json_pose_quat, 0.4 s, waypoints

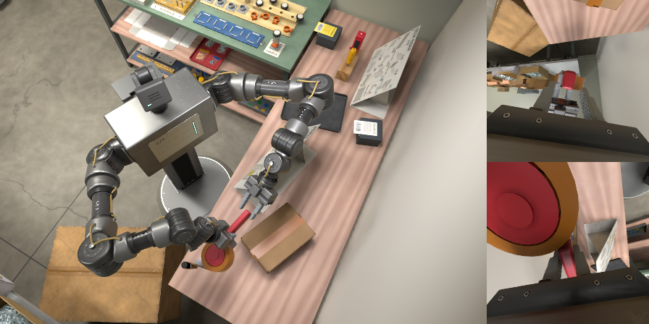R 531 -49 1140, 13 42 -90, -98 -9 -19, 22. L 514 43 1190, 20 -77 -60, 98 10 20, 47. Base. Camera 753 -124 2342, -32 22 -92, 60 80 -2
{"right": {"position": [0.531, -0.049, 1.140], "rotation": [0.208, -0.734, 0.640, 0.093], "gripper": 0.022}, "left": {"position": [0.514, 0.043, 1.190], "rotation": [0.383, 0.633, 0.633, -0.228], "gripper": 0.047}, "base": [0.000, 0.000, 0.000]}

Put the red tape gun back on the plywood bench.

{"right": {"position": [0.538, -0.067, 1.093], "rotation": [0.166, -0.846, 0.502, 0.066], "gripper": 0.000}, "left": {"position": [0.495, 0.215, 1.193], "rotation": [0.379, 0.619, 0.687, -0.037]}}
